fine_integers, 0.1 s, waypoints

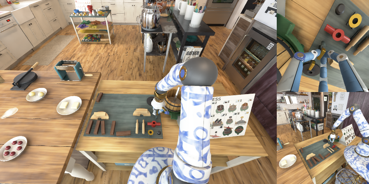R 485 33 77, 0 0 -100, 1 100 0, 3, tips 0 -15 146, 5 5 144, -5 5 144. Base. Camera 20 153 796, 68 1 -74, 2 -100 0
48479,3278,7690,-150,-31394,-1,330,0,-1451,14571,499,512,14440,-508,524,14353,0,0,0

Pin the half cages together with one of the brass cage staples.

48450,3274,10576,-229,-31492,-25,2774,0,1380,12676,-2332,-1428,11579,2272,-1289,11660,-37,23,11
